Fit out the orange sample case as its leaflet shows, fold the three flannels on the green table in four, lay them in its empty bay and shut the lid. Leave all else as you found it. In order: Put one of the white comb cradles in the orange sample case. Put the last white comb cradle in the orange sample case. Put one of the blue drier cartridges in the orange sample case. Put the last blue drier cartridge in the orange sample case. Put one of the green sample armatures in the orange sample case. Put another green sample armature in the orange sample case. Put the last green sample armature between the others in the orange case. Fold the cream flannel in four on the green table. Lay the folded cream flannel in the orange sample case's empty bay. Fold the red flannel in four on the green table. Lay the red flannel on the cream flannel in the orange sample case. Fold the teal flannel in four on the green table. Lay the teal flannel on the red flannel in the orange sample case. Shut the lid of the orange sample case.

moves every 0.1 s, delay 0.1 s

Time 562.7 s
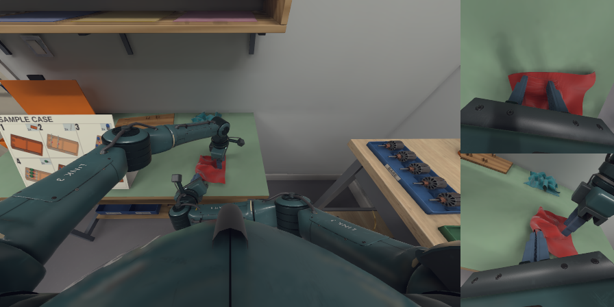C548 R467635340500542591582448524002e540595285 L491643362500600500476500403042e444562309 E500548

L501503496499494499505
L502503496499494500500
L502503495500494500505
L502503495500494500500
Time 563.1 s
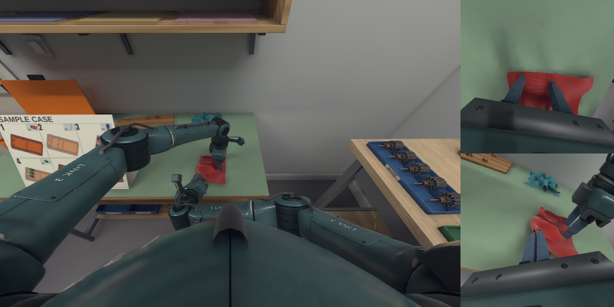C548 R467635340500542591582448524002e539595285 L491643360500600500486500401052e443562309 E500548

L502503496500494500500
L502503497500496500500
hold
hold
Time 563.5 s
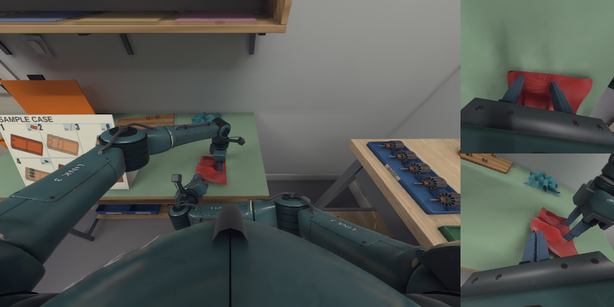C548 R467635340500542591582448524002e540595285 L491643360500600500492500400052e443562309 E500548

hold
L502498498
L502493498500499499500
L502490498
L500488499500499499496
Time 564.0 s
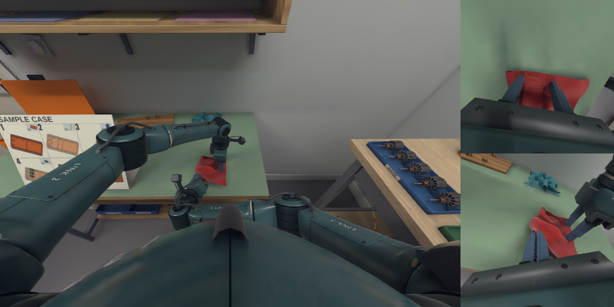C548 R467635340500542591582448524002e539595285 L492641359500600500492500400053e441561309 E500548

L500489497500499500500e493490502
L499490494500498500497
L499492492500497500500
L498492492500497500496
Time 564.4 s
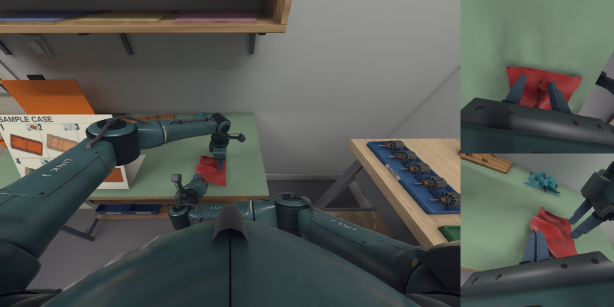C548 R467635340500542591582448524002e540595285 L491636357500600500495500400046e437557310 E500548

L499492492500498500500
L499491492500497500496
L499491492500497500500
L498492493500498500500
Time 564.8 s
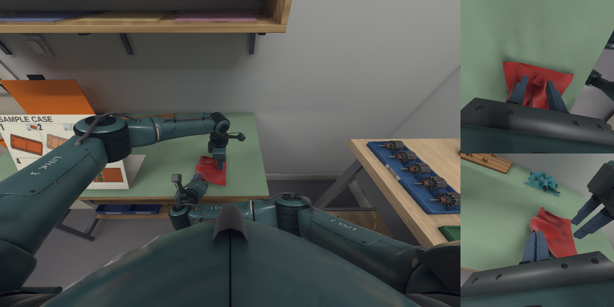C548 R467635340500542591582448524002e540594285 L491633353501600500499500400038e435556310 E500548

L499495495500499500500
hold
hold
hold
L500503504500502500492
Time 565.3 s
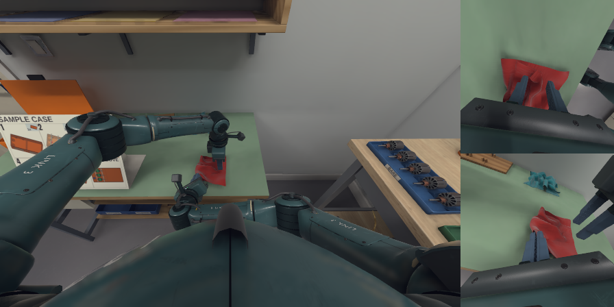C548 R467635340500542591582448524002e540594285 L490632352501600500500500400038e432554310 E500548

L500506508499504500484
L501507511499505500500
L501507511499505500490
L501506510500505500500
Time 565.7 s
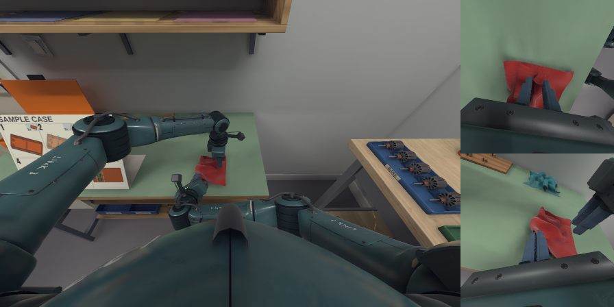C548 R467635340500542591582448524002e540594285 L491634355500600499495499400018e436556310 E500548

L500506510500505500494
L500506511499505500500
L500507510499504501500
L501508506
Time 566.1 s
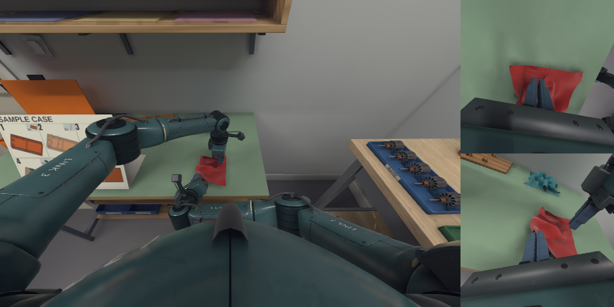C548 R467635340500542591582448524002e540594285 L491636359500600498488498401004e440558310 E500548

L500508502500501500500
L500508500
L500509500
L500509500
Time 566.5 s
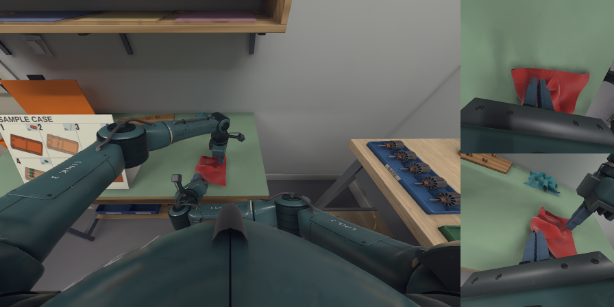C548 R467635340500542591582448524002e540594285 L491640361500600498486498401004e444560309 E500548

L500508500
L500506500
L500504500
L500502500
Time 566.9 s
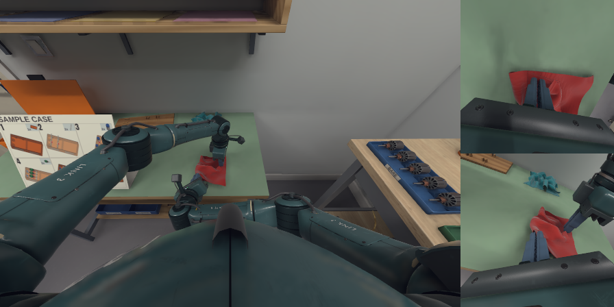C548 R467635340500542591582448524002e540594285 L491642361500600498486498401004e445562309 E500548

L500502500
L500503500
L500503500
hold
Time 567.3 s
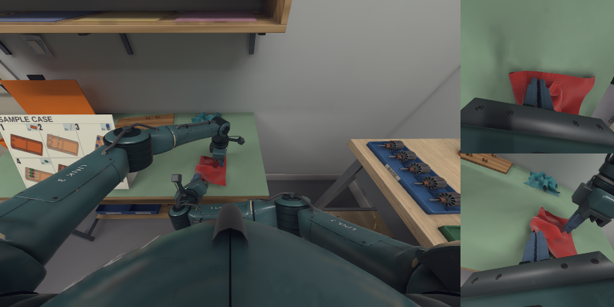C548 R467635340500542591582448524002e540595285 L491643361500600498486498401004e445562309 E500548

hold
L500503499500500500505
L499503498500500500508
L499502497500499500500
L499502498500499500505
L499503497
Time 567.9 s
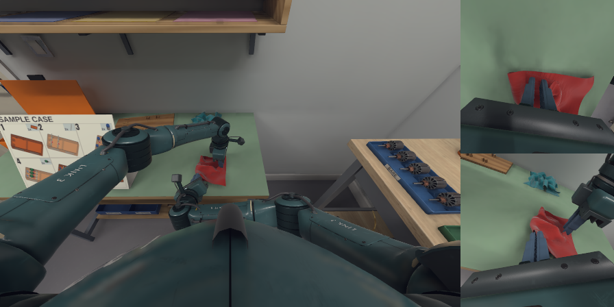C548 R467635340500542591582448524002e539595285 L491643360500600498487498401015e444562309 E500548

L499503498500499500505
L499503497
L499502498500499501505
L499503497500499501500
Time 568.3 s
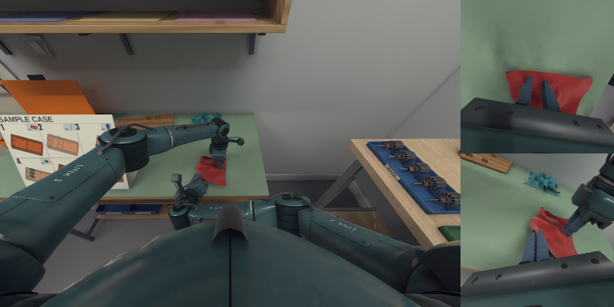C548 R467635340500542591582448524002e540595285 L491643359500600499488499401023e442562309 E500548

L499503497500499500505
hold
L499503498500499500505e499497501
L499503497
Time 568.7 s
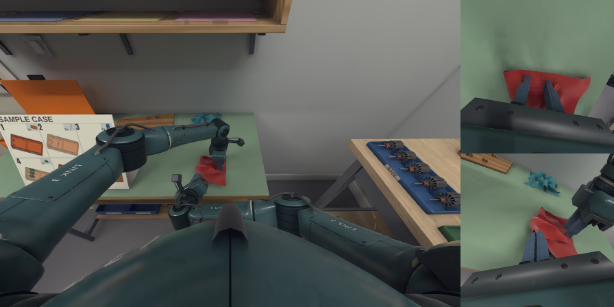C548 R467635340500542591582448524002e540594285 L491643358501600499489499401032e441561309 E500548

L499503497500500501505
L499502497
L499502497500500500505
L499503497
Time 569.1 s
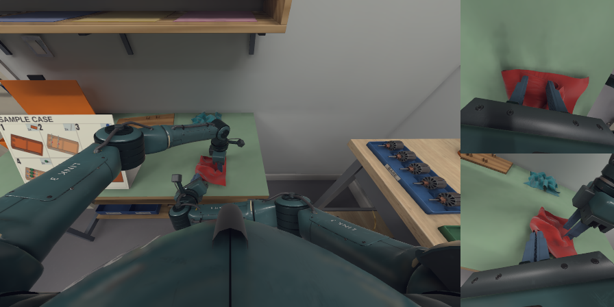C548 R467635340500542591582448524002e540595285 L491643358500600499489499401037e441561309 E500548

L499502497500499500504
L499502496
L499503497499500501505
L499502497499500501500
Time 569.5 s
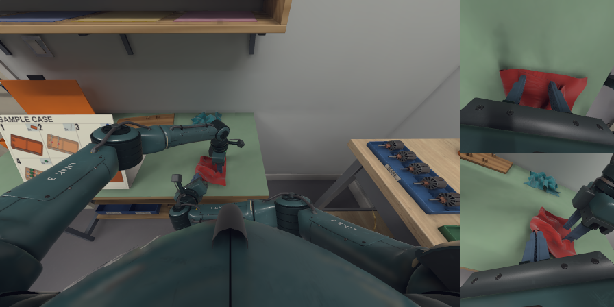C548 R467635340500542591582448524002e539595285 L491643356500600500490500401049e439561309 E500548

L499502497
hold
hold
L499502497500500500504
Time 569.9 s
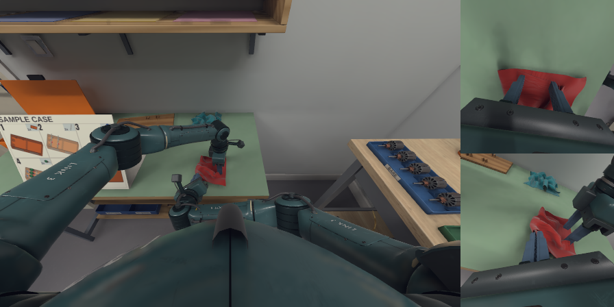C548 R467635340500542591582448524002e540595285 L490643356500600499490499400050e439561309 E500548

L499503496500500500509
L499502497
L499502497499501500505
L499502496
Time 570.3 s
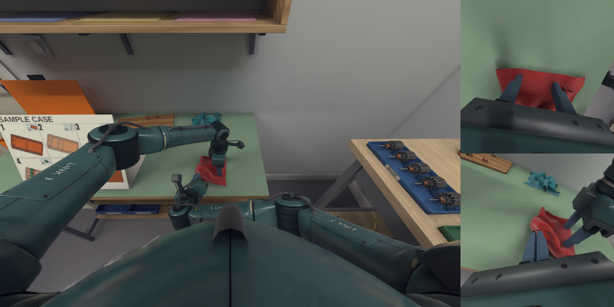C548 R467635340500542591582448524002e540595285 L490643355500600500490500401062e438561309 E500548

L499502497500501500505
L499502496
L499502497500501501505
L499502497
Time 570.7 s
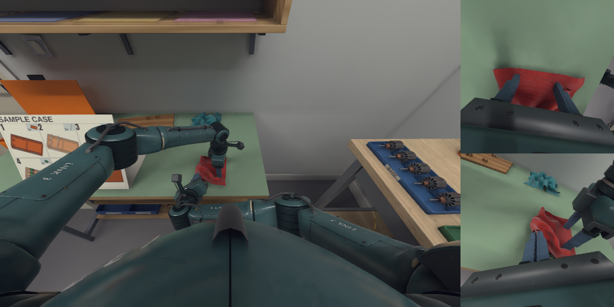C548 R467635340500542591582448524002e540595285 L490643354501600500489500401071e436560309 E500548

L499502497499500500505
L499502496499500500500
L499502496499500500505
L499502496
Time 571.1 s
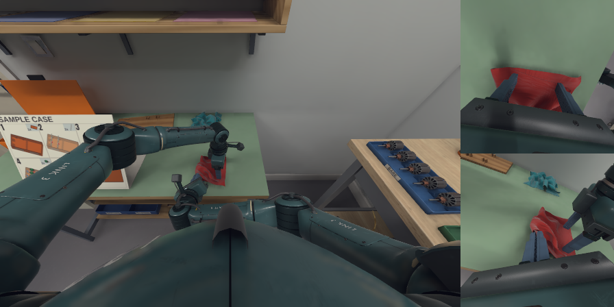C548 R467635340500542591582448524002e540595285 L490643352500600500488500401081e436560309 E500548

L499502497500500500505
L499502496
L499502497499500501505
L499502496499500501500
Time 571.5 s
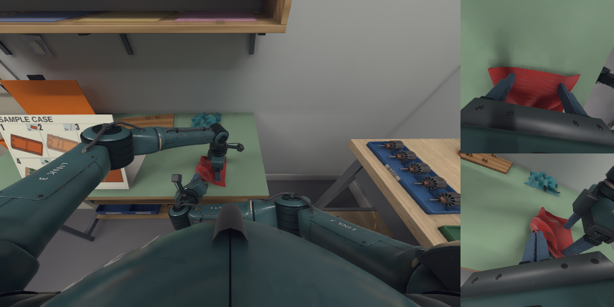C548 R467635340500542591582448524002e540595285 L490643351500600500488500401090e435560309 E500548

L499502496499500500505
L499503496
L499503497500500500500
hold
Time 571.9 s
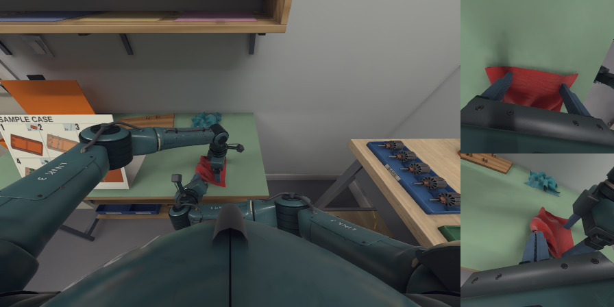C548 R467635340500542591582448524002e540595285 L490643350500600500488500401095e434560309 E500548

hold
hold
L500502498499498500500
L502502498499496500500
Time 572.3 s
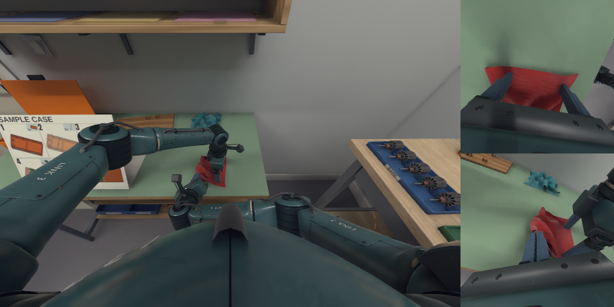C548 R467635340500542591582448524002e539595285 L490643350500600500488500401095e434560309 E500548

L502503498499494501500
L502502498500494501500
L502502499500494500500
L502502499499494500500
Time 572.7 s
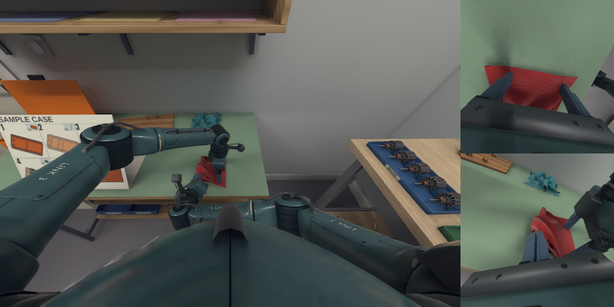C548 R467635340500542591582448524002e539595285 L491643350500600500497500400095e434560309 E500548

L503502499499494500500
L503502499500494500500
L503502499500494500500
L503502499499495500500
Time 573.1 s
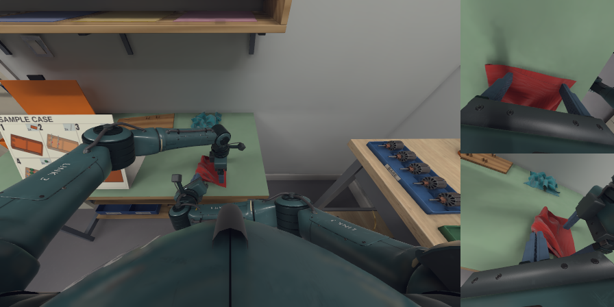C548 R467635340500542591582448524002e540595285 L492643350500600500505500400095e435561309 E500548

L502502499499496500500
hold
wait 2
L500502501
L500502502
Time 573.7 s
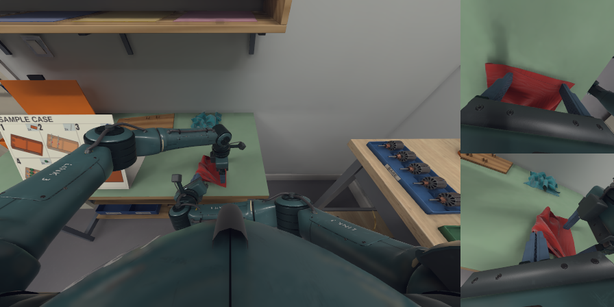C548 R467635340500542591582448524002e540595285 L492643350500600500508500400095e436561309 E500548

L500502503
L500502504
L500502505
L500502504
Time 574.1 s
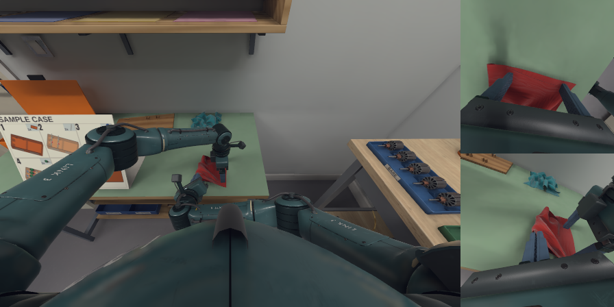C548 R467635340500542591582448524002e540595285 L492643351500600500508500400095e437561309 E500548

L500502504
L500502504
L500502505
L500502505
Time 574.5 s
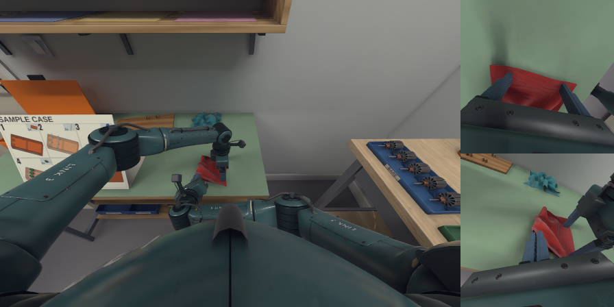C548 R467635340500542591582448524002e539595285 L492643352500600499508499400095e438561309 E500548

hold
hold
hold
L499501501
L499496501
